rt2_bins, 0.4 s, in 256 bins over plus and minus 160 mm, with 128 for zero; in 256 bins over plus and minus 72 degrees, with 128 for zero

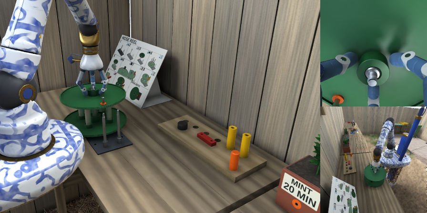R 367 265 166, -1 -1 -100, 99 16 -2, 51, tips 0 -34 147, 29 17 146, -28 16 147. Base. Camera -22 -800 613, 50 75 -42, 84 -55 2

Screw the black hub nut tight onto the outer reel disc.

0 128 128 132 128 128 128 149 128 128 128 128 128 128 128 128 128 128 128 128
